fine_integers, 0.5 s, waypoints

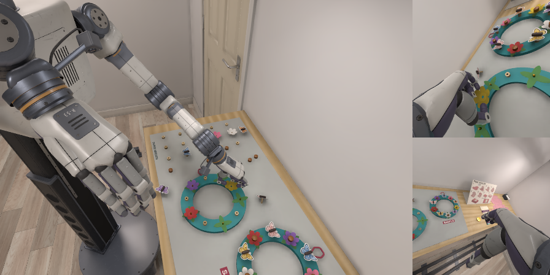R 451 -221 506, 0 0 -100, 98 -21 0, 96, tips 15 -12 123, 21 106 124, 4 106 125, -13 107 122, -28 104 102. L 584 134 66, -1 0 -100, -100 -8 1, 22, tips 17 -21 107, 17 -72 108, 7 -43 71, -10 -41 63, -22 -39 57. Base. Camera 649 -390 800, -22 70 -68, 95 30 0
45068,-22073,50570,24483,19680,-15,9600,1494,-1204,12306,2111,10565,12424,395,10633,12532,-1255,10669,12163,-2815,10436,10223,58366,13412,6640,23053,-21279,-95,2185,1653,-2094,10664,1658,-7223,10767,666,-4336,7090,-960,-4069,6289,-2161,-3929,5660,0,0,0

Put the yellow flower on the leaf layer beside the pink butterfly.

45042,-22060,50557,24488,19690,-9,9600,1492,-1200,12307,2112,10562,12425,393,10631,12533,-1256,10666,12164,-2815,10434,10224,62300,11549,5251,23506,-20858,-63,1975,1660,-2242,10628,1664,-7050,10724,665,-4335,7080,-971,-4107,6331,-2141,-3929,5648,6,-9,2
